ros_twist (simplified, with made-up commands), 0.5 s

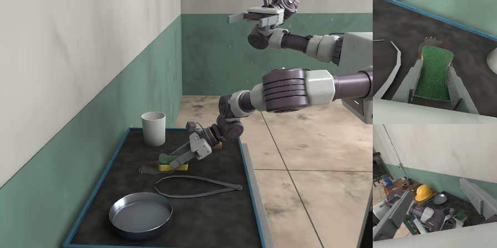R 488 2 454, 63 77 -7, 77 -63 4, 104. L 717 109 19, 83 8 -55, 10 -100 0, 47. Camera 614 1030 541, 5 -92 -39, -100 -5 -1

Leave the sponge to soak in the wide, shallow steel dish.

right_twist: {linear: {x: 0.000, y: -0.002, z: 0.000}, angular: {x: 0.00, y: 0.00, z: 0.00}}
right_gripper: {position: 0.104}
left_twist: {linear: {x: 0.049, y: 0.033, z: 0.001}, angular: {x: 0.00, y: 0.00, z: 0.00}}
left_gripper: {position: 0.046}
